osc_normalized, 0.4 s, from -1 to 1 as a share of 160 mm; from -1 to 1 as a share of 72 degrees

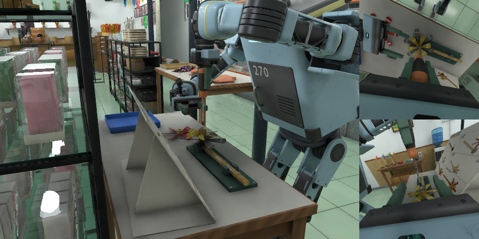R 379 -60 151, 2 100 0, 100 -2 1, 70. L 372 1 251, 1 1 -100, -14 99 0, 29. Base. Camera 800 932 432, -32 -90 -29, -94 34 -2

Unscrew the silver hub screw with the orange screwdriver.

[0.000, 0.000, 0.000, 0.000, 0.000, 0.000, -0.27, 0.007, 0.018, -0.009, 0.012, 0.002, -0.668, 1.00, 0.000, 0.000, 0.000]
